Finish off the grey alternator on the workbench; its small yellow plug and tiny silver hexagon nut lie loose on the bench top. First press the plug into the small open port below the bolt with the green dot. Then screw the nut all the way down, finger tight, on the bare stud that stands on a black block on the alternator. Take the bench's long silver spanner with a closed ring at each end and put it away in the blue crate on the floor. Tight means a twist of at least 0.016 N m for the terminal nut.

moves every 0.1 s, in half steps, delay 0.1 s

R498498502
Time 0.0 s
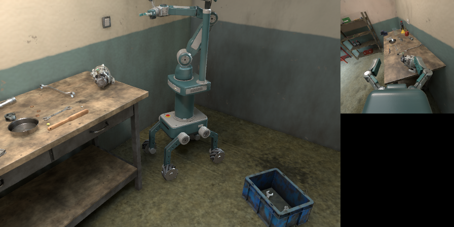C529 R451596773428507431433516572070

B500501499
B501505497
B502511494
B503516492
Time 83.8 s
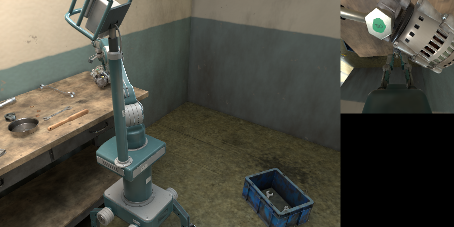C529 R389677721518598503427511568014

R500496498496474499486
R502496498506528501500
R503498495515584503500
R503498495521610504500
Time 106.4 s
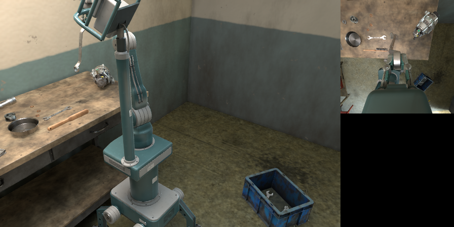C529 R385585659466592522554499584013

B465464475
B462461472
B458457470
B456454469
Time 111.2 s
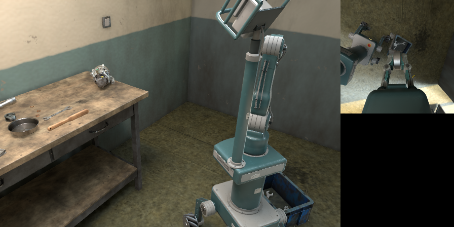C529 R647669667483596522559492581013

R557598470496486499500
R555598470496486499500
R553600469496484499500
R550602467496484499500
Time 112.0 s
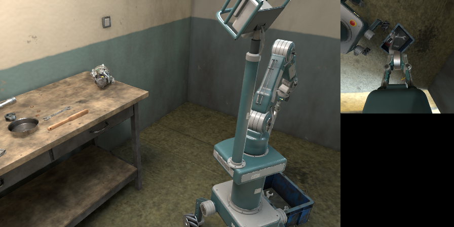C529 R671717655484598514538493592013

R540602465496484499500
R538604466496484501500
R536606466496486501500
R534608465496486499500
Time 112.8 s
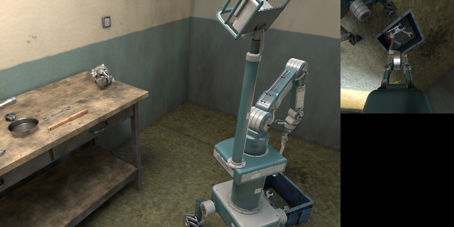C529 R688768641485599506516496599013

R519602476494486501500
R514580481496490499500
R507552486498492498500
R505520493
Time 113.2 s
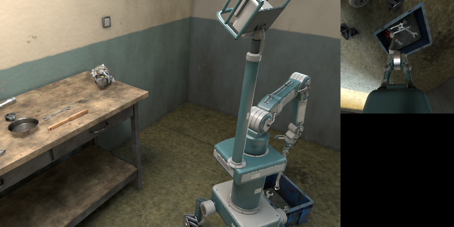C529 R692791636485599502506499600013

hold
hold
hold
R498490500498500500500
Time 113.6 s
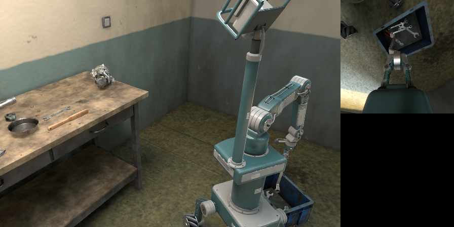C529 R693795635485599502504499600013

hold
R500492498498500498500
R500492498
hold
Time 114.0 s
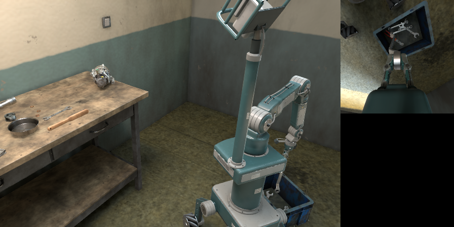C529 R693795635486599501504500600013

R500494498
R504510491
R509532486498498500500
R512556479498496500500
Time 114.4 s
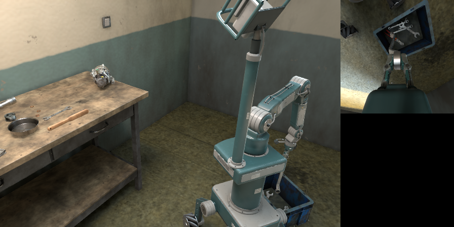C529 R693797635486599501504500600013

R514572477
R509580482
R504584489
R494584493
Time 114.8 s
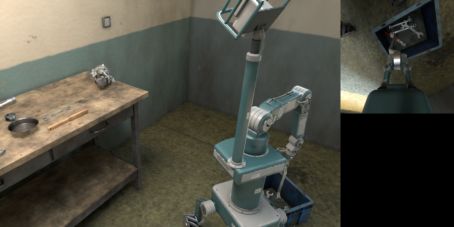C529 R696814631486599500503500600013

R488582492
R482582491
R480582492
R480574492
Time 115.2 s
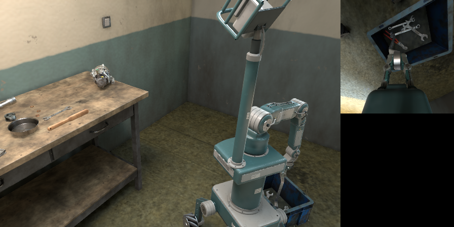C529 R694834630486599501502500600013

R482562493
R487546495
R491530496
R495510497
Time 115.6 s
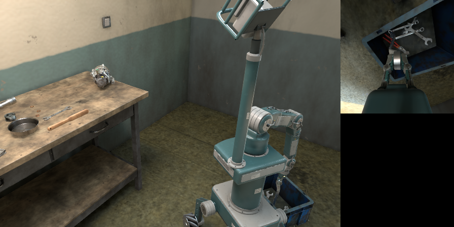C529 R690850628486599500502500600013

hold
hold
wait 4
R498492500
hold
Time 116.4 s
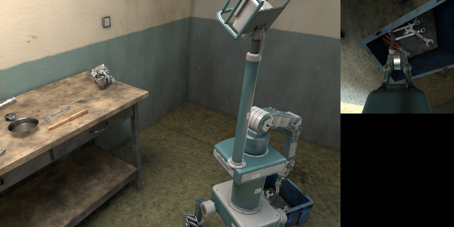C529 R690852628486599500502500600013

hold
hold
R500492498
R500498500
R500502500
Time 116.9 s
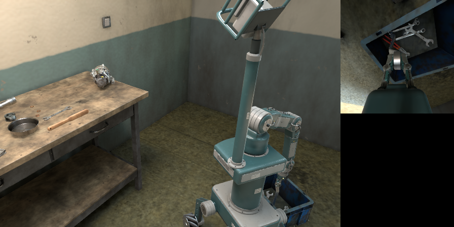C529 R690853628486599500502500600013

R500502498
R500502498
R500502500
R500502500
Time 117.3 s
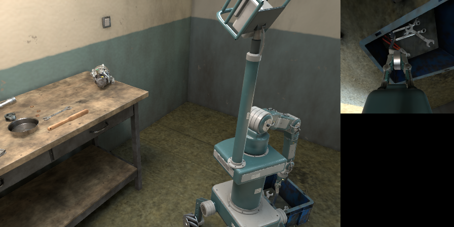C529 R690855628486599500502500600013

R500502498
R500490500
R498490498
hold
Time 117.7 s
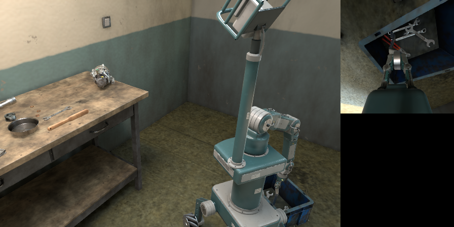C529 R690856628486599500502500600013

hold
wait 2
R500496500500498500500
R502498500500498498500
R518500498501498494500
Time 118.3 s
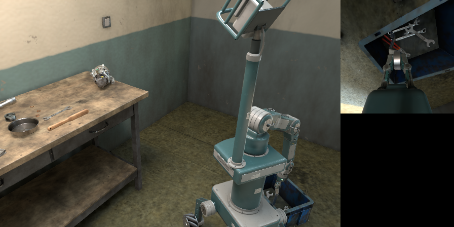C529 R690856628486599500502500600013

R536500497500500490500
R546502497499500486500
R551504498499500484500
R553502499500500482500
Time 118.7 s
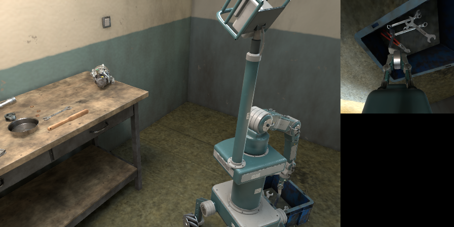C529 R696857628492600500501500600013

R555500499500500482500
R553502499499500484500
R551506500499500486500
R545508499500500488500
